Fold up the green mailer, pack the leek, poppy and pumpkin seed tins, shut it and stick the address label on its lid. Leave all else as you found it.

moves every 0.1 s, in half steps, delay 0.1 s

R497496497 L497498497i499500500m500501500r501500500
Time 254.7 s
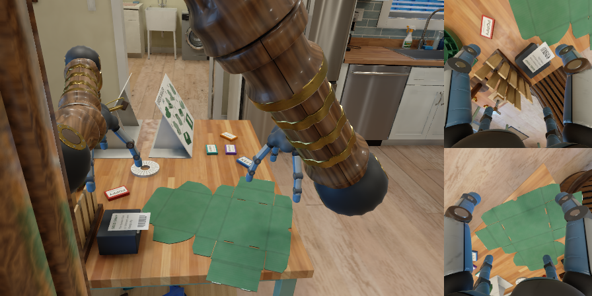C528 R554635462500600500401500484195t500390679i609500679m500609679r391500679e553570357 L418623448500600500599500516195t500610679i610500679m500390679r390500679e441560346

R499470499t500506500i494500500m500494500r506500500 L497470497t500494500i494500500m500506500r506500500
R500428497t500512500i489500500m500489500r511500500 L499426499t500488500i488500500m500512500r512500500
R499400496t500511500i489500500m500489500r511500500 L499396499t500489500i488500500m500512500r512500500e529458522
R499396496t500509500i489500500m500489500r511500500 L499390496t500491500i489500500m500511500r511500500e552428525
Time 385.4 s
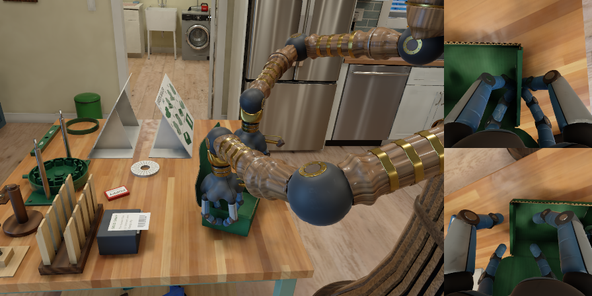C528 R530660504502600505413504450089t500446679i555500679m500555679r446501679e581562585 L510675455508600498548494412013t500519672i515499671m503486670r484503670e547580364

R501498499 Li488514491
Lm489507495r517490488
Li488515491
Lm488507496
Li488516491
R507498493497500503500t500503500i496500500m500497500r504499500 Lt501488492
R523494478486498508500t500509500i491500500m500491500r509499500 L501506496i488517491r518489488
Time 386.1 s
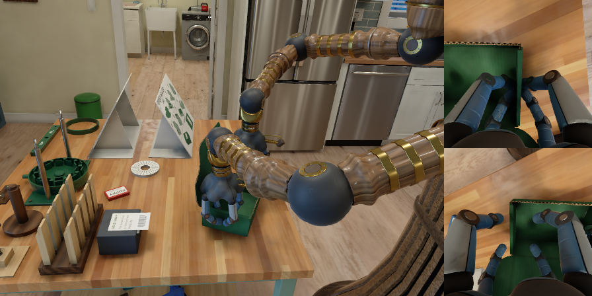C528 R531660503501600504413503450088t500446679i555500679m500554679r446500679e582562586 L510676455508600498548494412013t500519672i515499670m503486670r484503670e547581364

R539488462476498512500t500512500i488500500m500488500r512500500 L501508496t501487492m487506496
R547486457471498517500t500504500i496500500m500496500r503500500e563532536 L503510497t501488492i488517491
R546488455470498518500t500508497i487500496m500488496r512500496e572534539 Lt501488492i488518491
R546488455469498516500t500503500i497500500m500497500r503500500 L503512497t501488492r517488488
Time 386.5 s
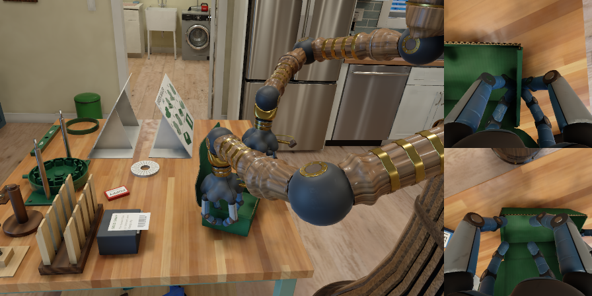C528 R538658495492599488414486450071t500455679i546500679m500545679r455500679e591566592 L510676455508600498548494412012t500518671i515499670m503486670r485503670e547581364

R546488455469498516500t500506499i492500498m500492498r508500498 Lt501488492
R546488455469498516500t500513495i481500493m500481493r519500493 Lt501488492m487505497
R546488455470498515500t500500501i499500500m500499500r501500500 Lt501488492
R540490453470498515500t500506498i491500497m500491497r509500497
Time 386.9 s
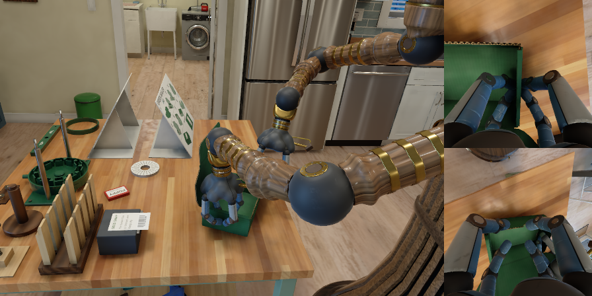C528 R547655485480592465418465454045t500466675i531500674m500531674r469500674e609576599 L510676455508600498548494412012t500518671i515499670m502487670r485503670e547581364

R536494448470498518500t500492504i511500505m500511505r489500505
R531496442471498519500t500495502
R522500437473498521500 Lt501488493m486505497
R512506429476498524500 L501510499t501488493r517487489
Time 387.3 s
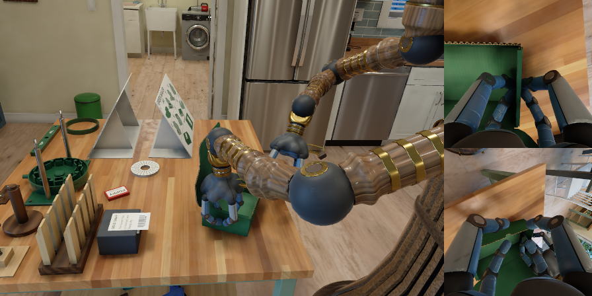C528 R554653473469579447425445463059t500460679i538500678m500538678r462500678e628589600 L510676455508600498548494412011t500518671i515500670m502487670r485503669e547581364

R504510424478498527500 Lt501488493
R496514418480498528500 Lt501488492
R489518416480496528500
R486520413480496528500
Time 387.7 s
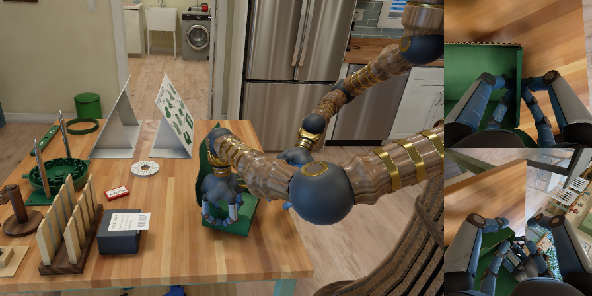C528 R553656453455559433441424473062t500459679i540500679m500540679r460500679e641611588 L510676455508600498548494412011t500517671i515499670m502486670r485503670e547581364

R486522413481498529500
R486522413481498529500
R480520419483498528500 Lt501488492i488518491m485505497r517486488
R466520441487500521500
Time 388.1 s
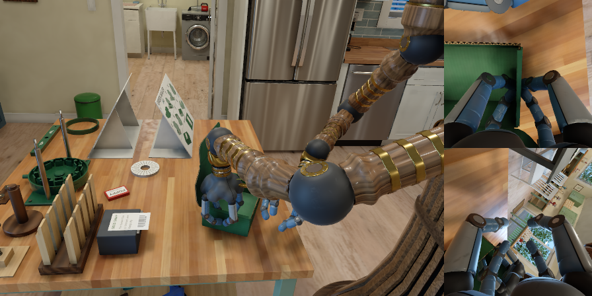C528 R549659436447540426457411483062t500459679i540500679m500540679r460500679e645624576 L510676455508600498548494412011t500517671i515499670m502486670r485503670e547581365

R452518468491500514500
R442514495496500507500
R446510510
R469506511 Lt501488492m484505496
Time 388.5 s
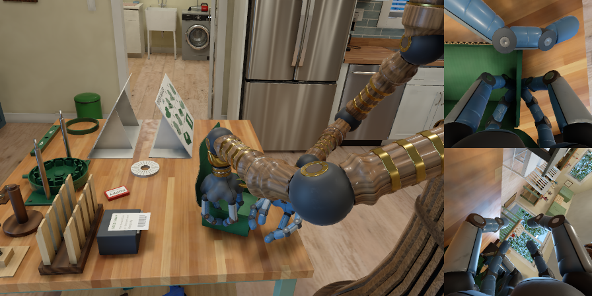C528 R537662431444531423466407488062t500459679i540500679m500540679r460500679e638629568 L510676455508600498548494412011t500517671i515500670m502486670r485503669e547581365

R490502504
hold
hold
hold
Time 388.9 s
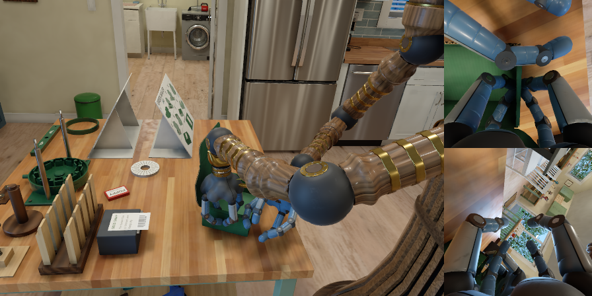C528 R536662431444531423465407488062t500459679i540500679m500540679r460500679e637629568 L510676455508600498548494412011t500517671i515499670m502486670r485502669e547581365

hold
R501502501
R500502503 Lt501488492m483505497r517485488
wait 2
R501502499
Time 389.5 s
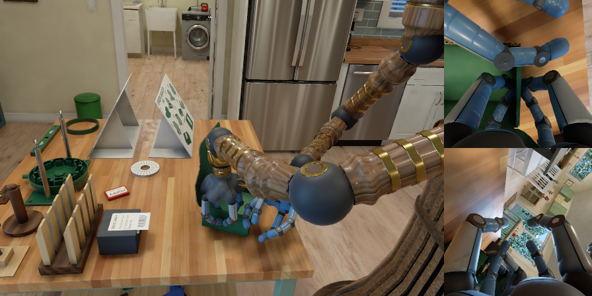C528 R535662432443531424465407488062t500459679i540500679m500540679r460500679e637628569 L510676455508600498548494412012t500517671i515499670m502486670r485502670e547581365

R501506499
R501512499 Lt501488492m483506496r517484488
R503514500497500500500 L501514499
R503516500496500499500 L501518499t501489492
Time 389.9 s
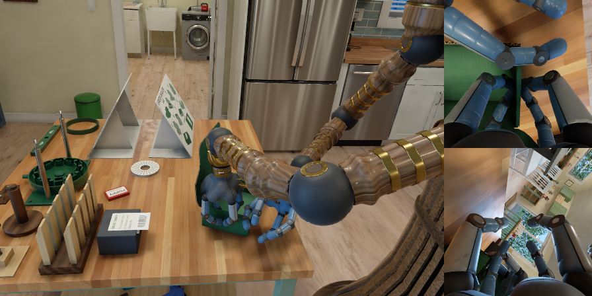C528 R535664432443531424465407488062t500459679i540500679m500540679r460501679e637629568 L510676455508600498548494412012t500517671i515499670m502486670r485502670e547581365

R501520501494500497500r499497500 L501520499t500492495i485501490m498514490r515498491
R501524501493500496500r499495500 L501524499
R501528501493500493500r499493500 L501528499
R500530500493500493500r497489501 L503526497
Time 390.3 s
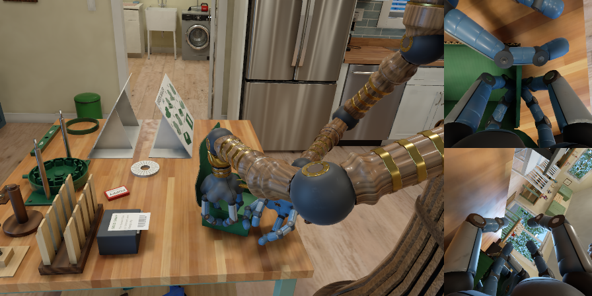C528 R536665432443529423466406490062t500459679i540500679m500540679r461512678e638629568 L509677455508600498548494412011t500517670i514498669m503487669r487504669e547581365

R500526497r496484502 L504522499
Rr494480503
Rr494478503
Rr493476503
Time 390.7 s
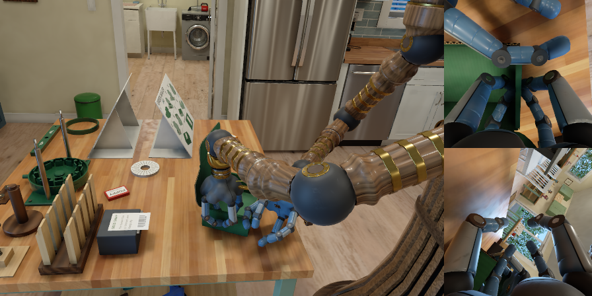C528 R536667432443529424466406489062t500459679i540500679m500540679r463517677e639629567 L509677455508600498547494412010t500517670i514498669m504487668r488506668e547582365

R500520497489498491500r493474503
Rr492473502
Rr492471502
R500518497r492470502 L504518499
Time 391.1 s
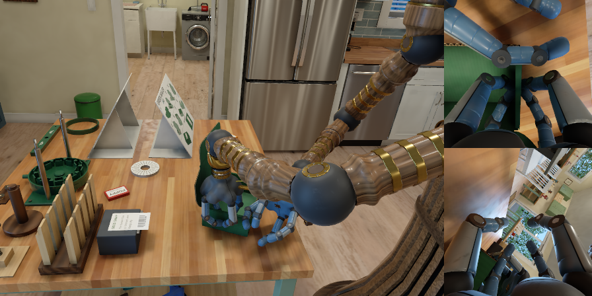C528 R536667433442529424467406489062t500459679i540500679m500540679r462514678e639630567 L509677455508600498547494412010t500517670i514498669m504487668r488506668e547582365

R500506497492498491500r491469501 L504510499e499498504
R499494496496498493500r491469501 L504502499
R499482496497498494500r491472500 L504500499
R501478499496500496500r492476499
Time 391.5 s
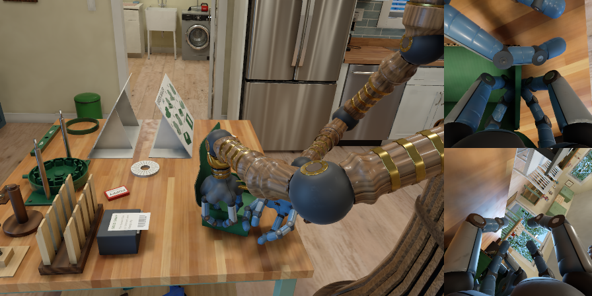C528 R535664432443531424467407487062t500459679i540500679m500540679r459496679e638629568 L509677455508600498547494412010t500517670i514498669m504487669r488505668e547581365

R503484500496500496500r494480498
Rr497489498
Rr499495499
Rr500499499 Lm497513491
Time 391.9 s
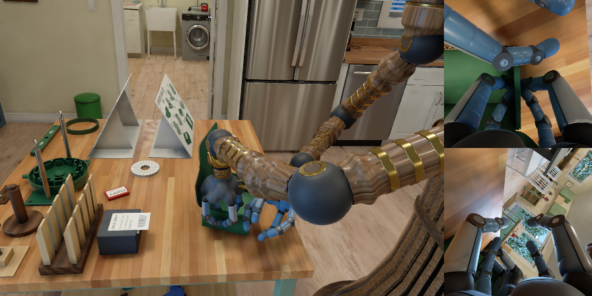C528 R535661432444531423466407487062t500459679i540500679m500540679r454479678e636628569 L510677455508600498548494412010t500517670i514497670m503487669r488505668e547581365

R510502499t500497500i503500500m500503500r499502500 Lt500495497i489502493m498510493r509496494
R545500489499502499500t500492500i509500500m500509500r493504500 Lt500498499i496501498m499504498r503499498
R578496480t500487500i514500500m500514500r486505499 Lt500501500i501500500m500499500r499500500
R577490490504508490500t500484500i517500500m500517500r481507499 Lt500501500i501500500
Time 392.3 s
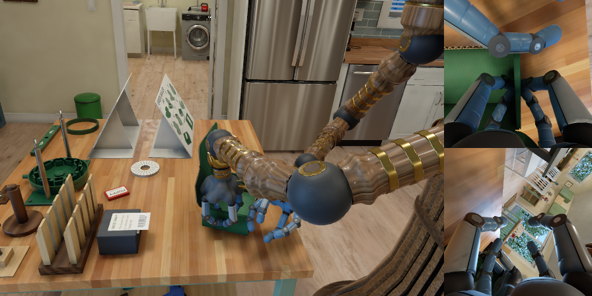C528 R544661430444531424465407487077t500451679i548500679m500548679r449484678e645630568 L510677455508600498548494412012t500517670i515497670m504486669r487506668e547581365

R556486509509512480500t500487500i514500500m500514500r488511501e552510491 Lt500502500i502500500m500498500r498500500
R532486527513514476500r495511501e514496506 Lt500502500i502500500m500498500r498500500
R515488536516516473500r500510501e484490515 Lt500508502i509501502m499491502r490499503
R509486538517518472500e466488516 Lt500522506i523502506m498477507r477497507
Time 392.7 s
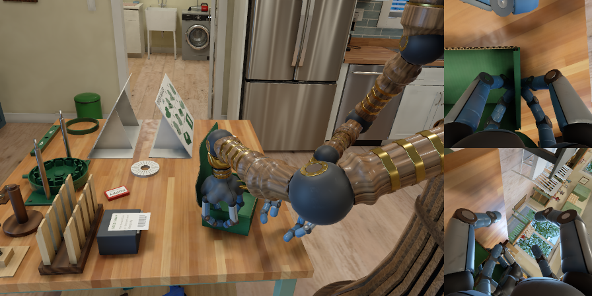C528 R552659435442547433449415484103t500439679i561500679m500561679r437497679e651630568 L510677455508600498548494412019t500521671i519497670m504482670r484506669e547581365

R508486540517518472500r501503500e457488513 L501492499t500522507i525503508m497475508r476496509
R509486538516518473500e452488511 L503454497r480496507
R509484538516518473500 L504414496t500506503m498490503r489497504
R508484537517516472500 L504396487504498501500t500503501r494498501e491454464
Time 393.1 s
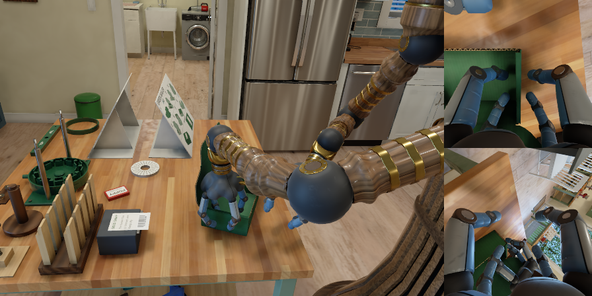C528 R553657444445563445433428483103t500439679i562500679m500562679r438500679e645628571 L510671455508600498548494412064t500542678i542500678m501459677r460501678e546579364

R508486537517516472500 L509404475511496500500i502500501r497499501e501464443
R508486537517518472500 L508432451521492499500e523492408
R508486537517518472500 L510462432528488498500e547522382
R506488538519518473500 L510478424534486498500r499500500e566538375
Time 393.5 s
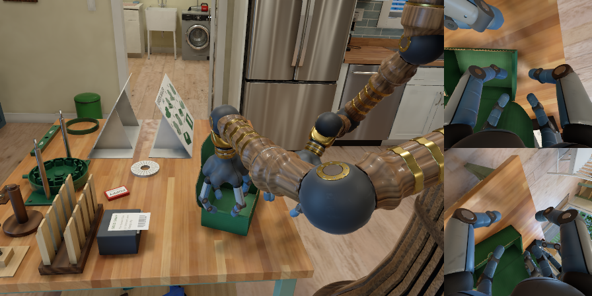C528 R555654453454579460418445485103t500439679i562500679m500562679r438500679e639630566 L511654448507599509552504415068t500544678i544500679m500456678r456500679e547572350

R506488544519518473500 L508482425535486499500m500499501e577544381
R500486561516516473500 L510484427535486499500e585548392
R490488579512512475500 L511486428534486498500e593550404
R477490592506504480500 L511484431533486499500e599552415
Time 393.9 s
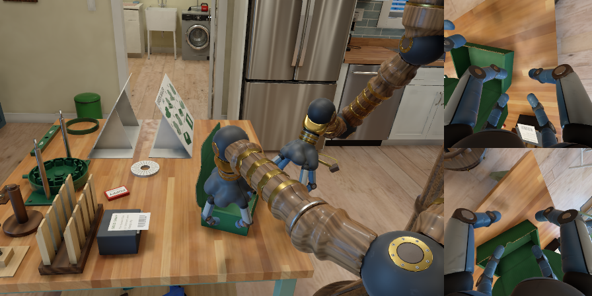C528 R555652465467591474407464490103t500439679i562500679m500562679r438500679e634634559 L513650432505593535561525424070t500544678i544500679m500455679r455500679e564581323

R470494599502498487500 L511486431534486501500e603554428
R466496600499494493500e516476543 L510486429534486501500e606554439
R463498597496490496500 L510486429534488501500e604554452
R463500597496486499500 L511486431533488499500e602554465
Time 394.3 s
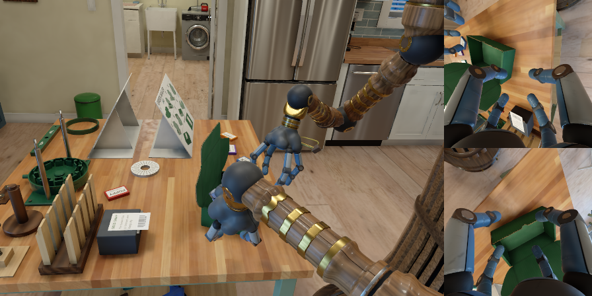C528 R549651486476593473405472487103t500439679i562500679m500562679r438500679e636630567 L514646417500581558568543440070t500544678i544500679m500455679r455500679e587592306

R463500597497484500500 L510486429534486498500e601554478
R469502597500478500500 L508486431535486499500e598552489
R473506593504472501500 L511486431534488501500
R482506582508470503500 L511486431533488499500
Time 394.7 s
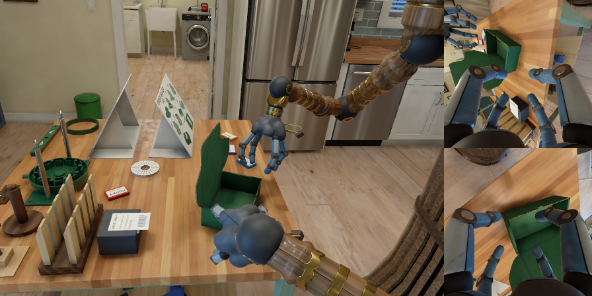C528 R541652507481593469408472473103t500439679i562500679m500562679r438500679e639622577 L516642403493564577573556461070t500544678i544500679m500455679r455500679e610604300

R489508566513470502500 L510488435530488499500
R493508556514470503500 L506494460520492500500
R496510551514468503500
R498510549517468503500
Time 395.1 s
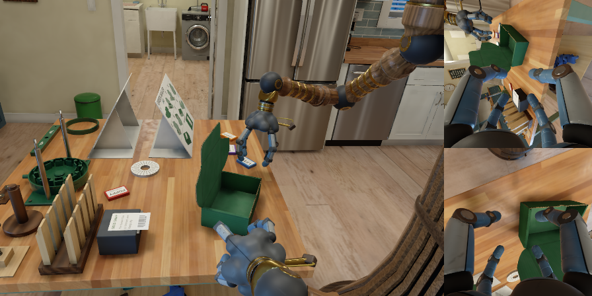C528 R539654523487596474420475446103t500439679i562500679m500562679r438500679e638611588 L517640392486548586575562477070t500544678i544500679m500455679r455500679e626614302

R498510549517470503500
R499510548514470503500 L503498500
R499508548514470503500
R501508547516470502500
